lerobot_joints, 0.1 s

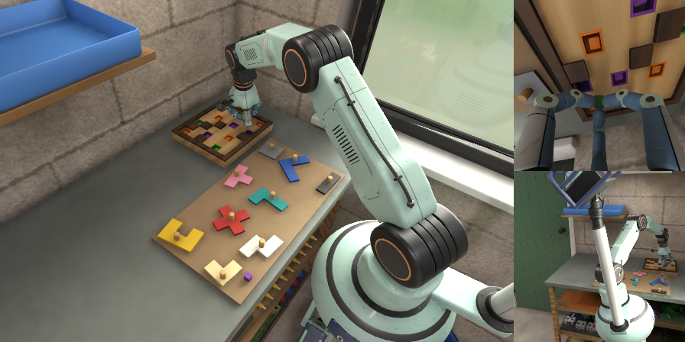R joints 118 55 70 0 53 19, -381 -567 65, -20 -4 -98, -71 -68 17, 13, tips 0 -15 133, 12 7 132, -13 7 132. Torso joints 196. Base. Camera 430 -88 737, -64 -33 -69, -51 86 7
{"j1.pos": 118.4, "j2.pos": 55.1, "j3.pos": 69.8, "j4.pos": 0.2, "j5.pos": 52.8, "j6.pos": 18.6, "grip.pos": 9, "thumb_x.pos": 0.0, "thumb_y.pos": -14.8, "thumb_z.pos": 132.5, "index_x.pos": 12.4, "index_y.pos": 6.8, "index_z.pos": 132.3, "middle_x.pos": -12.9, "middle_y.pos": 6.8, "middle_z.pos": 132.1, "t1.pos": 195.5, "forward.pos": 0.0, "left.pos": 0.0, "turn_left.pos": 0.0}

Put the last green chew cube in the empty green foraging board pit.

{"j1.pos": 119.8, "j2.pos": 64.0, "j3.pos": 52.8, "j4.pos": 1.8, "j5.pos": 58.8, "j6.pos": 7.2, "grip.pos": 0, "thumb_x.pos": 0.0, "thumb_y.pos": -12.7, "thumb_z.pos": 131.2, "index_x.pos": 9.7, "index_y.pos": 5.2, "index_z.pos": 130.4, "middle_x.pos": -9.7, "middle_y.pos": 4.2, "middle_z.pos": 129.6, "t1.pos": 195.5, "forward.pos": 0.2, "left.pos": 0.2, "turn_left.pos": 0.0}
